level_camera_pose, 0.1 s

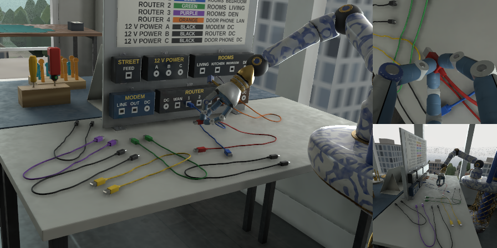R 90 425 1332, -66 70 -29, 63 72 30, 7, tips 0 -7 144, 13 6 146, -13 5 146. Base. Camera 1315, 2 32 95, 100 -7 0
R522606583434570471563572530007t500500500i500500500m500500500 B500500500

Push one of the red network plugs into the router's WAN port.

R523606583434570471563572529000t500506497i484495492m516495491
